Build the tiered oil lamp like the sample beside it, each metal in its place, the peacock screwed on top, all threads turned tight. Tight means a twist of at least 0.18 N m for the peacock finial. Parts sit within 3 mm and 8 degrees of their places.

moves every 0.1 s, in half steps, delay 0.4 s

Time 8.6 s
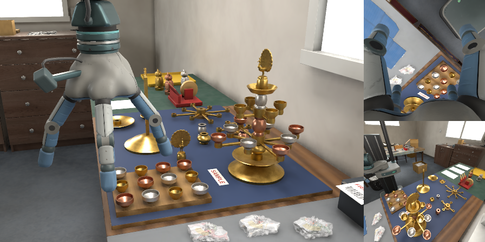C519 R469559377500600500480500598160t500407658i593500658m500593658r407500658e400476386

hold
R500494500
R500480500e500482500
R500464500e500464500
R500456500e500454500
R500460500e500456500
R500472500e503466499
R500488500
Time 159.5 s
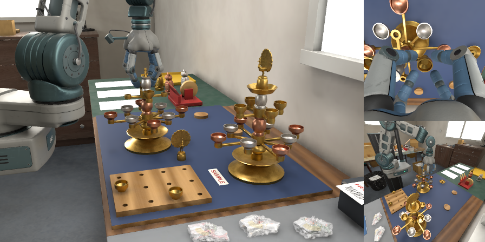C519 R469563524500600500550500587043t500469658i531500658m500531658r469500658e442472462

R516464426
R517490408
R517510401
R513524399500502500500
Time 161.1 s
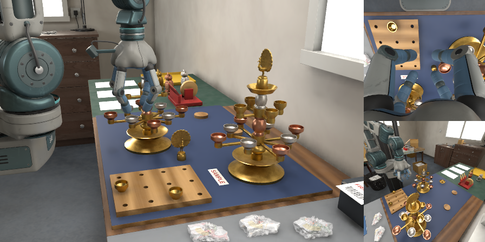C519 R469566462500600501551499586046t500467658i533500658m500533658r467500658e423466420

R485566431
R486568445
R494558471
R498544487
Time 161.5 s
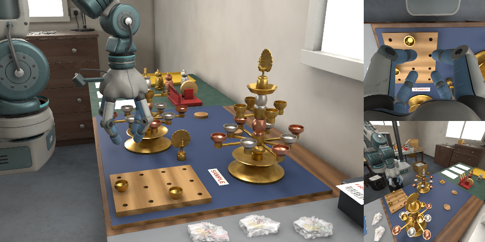C519 R465579444500600501551500586046t500467658i533500658m500533658r467500658e419466416

R499524495
R500508500
hold
hold
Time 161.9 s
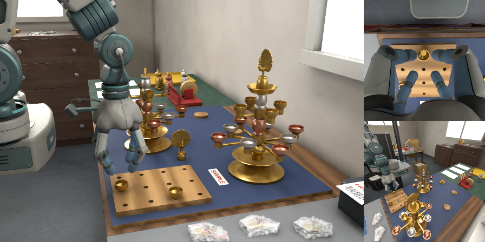C519 R463592434500600500551500586046t500467658i533500658m500533658r467500658e424468416

hold
R502520501
R503540499t500507500i493500500m500494500r507500500e536520514
R501550498t500513500i487500500m500488500r513500500e538524515
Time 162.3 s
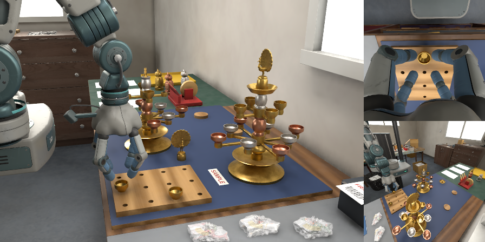C519 R463594434500600500551500586046t500467658i533500658m500533658r467500658e427469417

R498542499t500513500i487500500m500488500r513500500e530526513
R499526502500498500500t500506500i494500500m500489500r507500500
Rt500503498i496500498m500497498r504500498
Rt500506496i492500495m500492495r509500495
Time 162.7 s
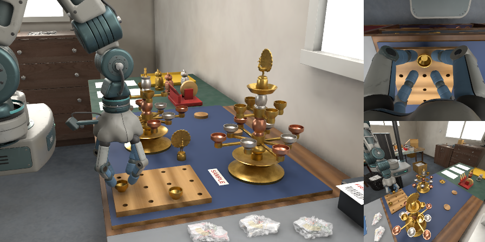C519 R463600434500600500551500586040t500471658i530500658m500530658r470500658e431470419

Rt500509495i487500493m500488493r514500493
Rt500509496i486500494m500486494r514500493
R500488500m500486494
R500464500
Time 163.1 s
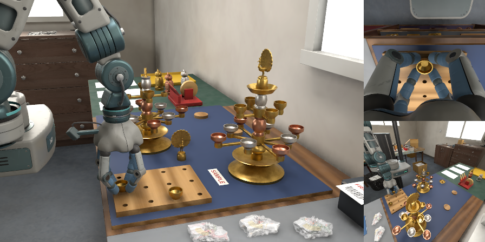C519 R463604434500600500550500587029t500477658i524500659m500525659r476500659e435474421

R504438505
R508416514
R518414536
R532428560
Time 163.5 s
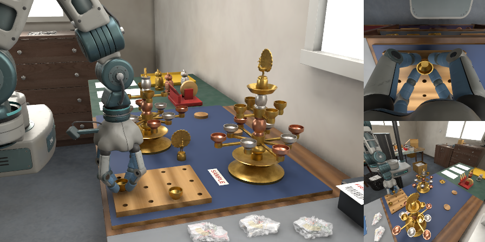C519 R463603434500600500550500587028t500478657i523500658m500525658r477500658e434473421

R543442581
R547448590
R546452592
R546454592
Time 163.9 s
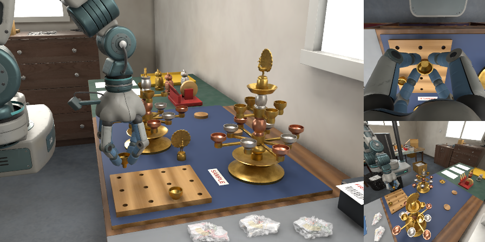C519 R466586439500600500550500587028t500478657i523500658m500525658r477500658e423468416

R547454593
R547452593
R547452590e539518544
R547454590e542522548
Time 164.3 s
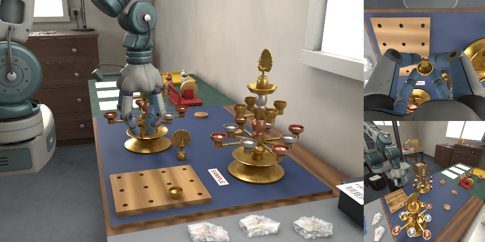C519 R475575458500600500550500587028t500478657i523500658m500525658r477500658e427468421

R542454590e541520552
R541454596501500498500
R524458600
R500464602
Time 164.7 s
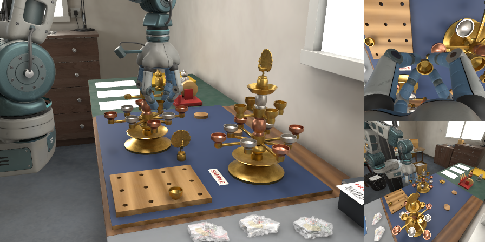C519 R485565477499600500550501587028t500478657i523500658m500525658r477500658e436470431

R481472596
R470482582
R473496558
R482514534
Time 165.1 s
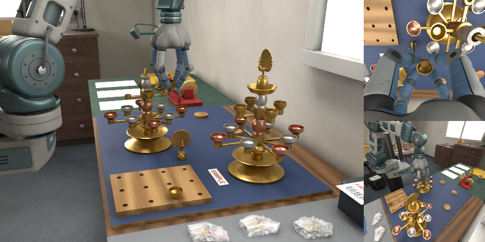C519 R492556497500600500550500586028t500478657i523500658m500525658r477500658e444474443

R491520516
hold
hold
Rt500508497i487501494r513501494
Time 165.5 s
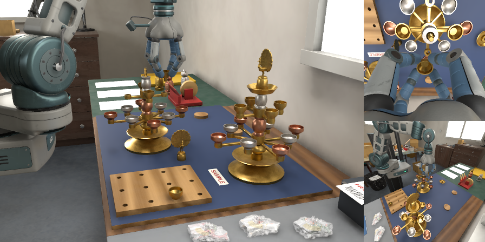C519 R487553512500600500550500586028t500478657i523500658m500525658r477500658e446475454

Ri486501494r513501494
R500502500i486501494r513501494
R500512500i487501494r513501494
R501526498i487501494r513501494
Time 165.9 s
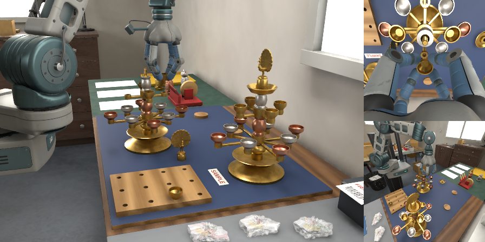C519 R486555514500600500550500587028t500478657i523500658m500525658r477500658e446476455

R501534498i486501494r513501494
R500534500i487501494r513501494
R498528499i487502494r513502494
R500522500i487502494r513502494
R500512500i487502494r513502494
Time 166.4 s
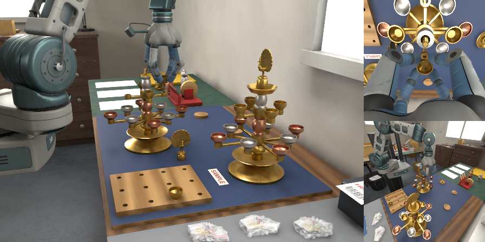C519 R486557514500600500550500586028t500478657i523500658m500525658r477500658e447476456

Ri487502494r513502494
Ri487502494r513502494
Ri487502494r513502494
Ri487502494r513502494
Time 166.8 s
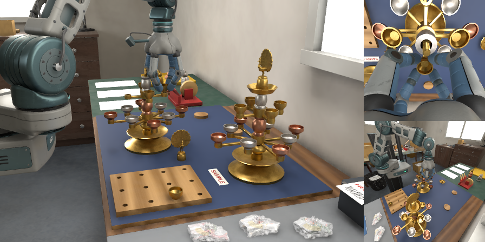C519 R486564514500600500550500587028t500478657i523500658m500525658r477500658e447477457

R500500500t500504498i493501497m500493497r507501497
Rt500501500i501500500m500501500r501500500
Rt500498500i502500500m500502500r498500500
Rt500496500i504500500m500504500r496500500
Rt500492500i506500500m500506500r493500500
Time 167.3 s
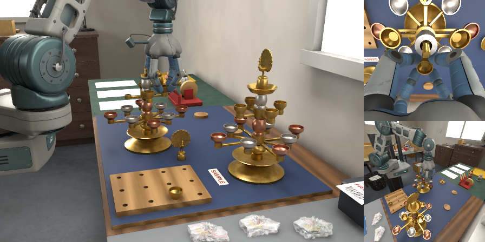C519 R486565514500600500550500587028t500478657i523500658m500525658r477500658e447477457

Rt500493500r494500500
Rt500496500m500501500r497500500
hold
R500488500
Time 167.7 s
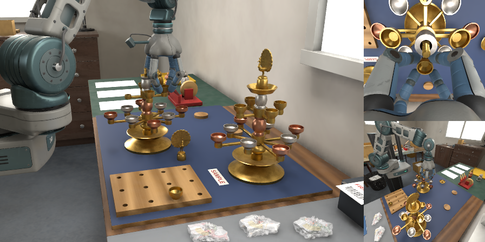C519 R486565514500600500550500587035t500475658i526500658m500528658r473500658e447477457

R500466500
R506450494t500498500i502500500m500502500r498500500
R517446487
R536462475t500498500
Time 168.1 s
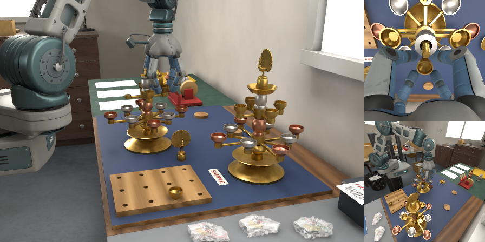C519 R486565514500600500550500587043t500469658i531500658m500531658r469500658e447477457

R554488460
R565514445
R569532434e526518476
R557540422
